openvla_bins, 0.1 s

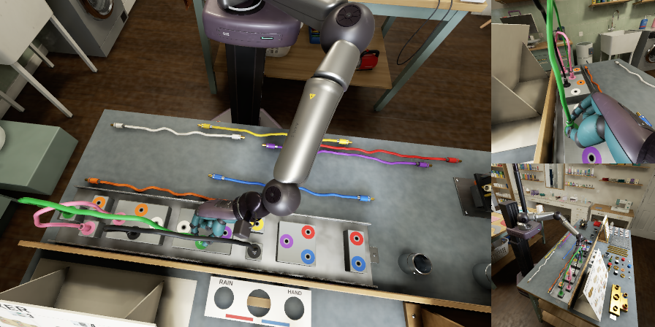R -107 185 545, -37 83 43, -85 -49 21, 1, tips 14 36 124, 16 60 125, 6 45 63, -10 43 56, -22 42 51. Base. Camera 1506, 1 -42 -91

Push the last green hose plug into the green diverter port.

128 128 129 128 128 128 0 128 128 128 128 128 128 128 128 128 128 128 128 128 128 128 128 128 128
